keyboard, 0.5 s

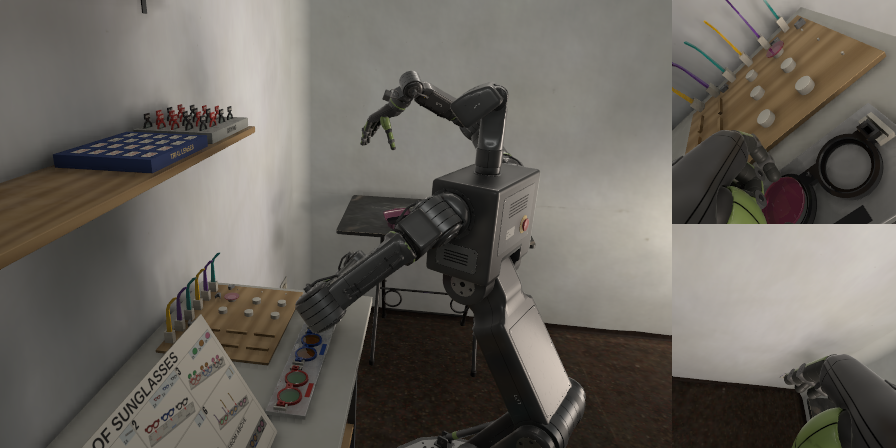R 143 329 1679, 0 100 0, -77 0 64, 96, tips 15 -12 123, 21 106 124, 4 106 125, -13 107 122, -28 104 102. L -39 767 1290, -6 100 -3, 98 5 -18, 24, tips 16 -20 106, 16 -75 108, 6 -44 65, -10 -42 57, -22 -41 52. Base. Camera 782, 0 34 94, 100 -1 0

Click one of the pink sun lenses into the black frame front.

L> z5 thumb -2 7 2 index 0 -8 1
